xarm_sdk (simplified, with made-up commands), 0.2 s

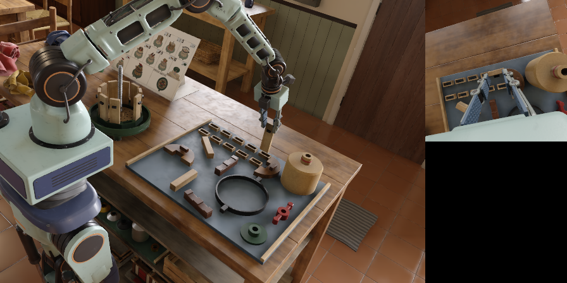R 681 -231 166, 38 1 -92, 3 -100 0, 35. Base. Camera -375 -702 830, 69 45 -56, 63 -77 15
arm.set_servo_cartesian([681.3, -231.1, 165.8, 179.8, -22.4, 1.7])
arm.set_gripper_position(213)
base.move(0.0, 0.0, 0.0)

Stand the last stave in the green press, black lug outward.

arm.set_servo_cartesian([637.7, -194.1, 191.9, 179.9, -22.3, 8.2])
arm.set_gripper_position(0)
base.move(0.1, 0.0, 0.0)
